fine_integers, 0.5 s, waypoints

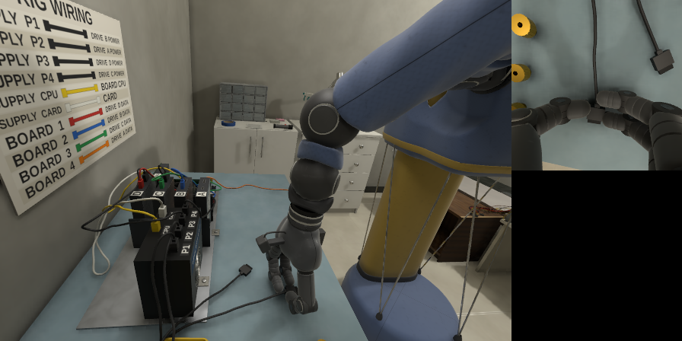R 466 -787 813, 2 -6 -100, -97 -24 -1, 11, tips 0 -20 159, 15 9 159, -15 18 160. Base. Camera 787 -901 1231, -91 9 -41, 7 100 7
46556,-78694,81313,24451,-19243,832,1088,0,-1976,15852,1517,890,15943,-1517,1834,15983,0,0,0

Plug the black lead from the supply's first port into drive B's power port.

45901,-69778,81568,22951,-20974,692,0,0,-1502,15560,1517,562,15727,-1517,1356,15834,-3,3,-1
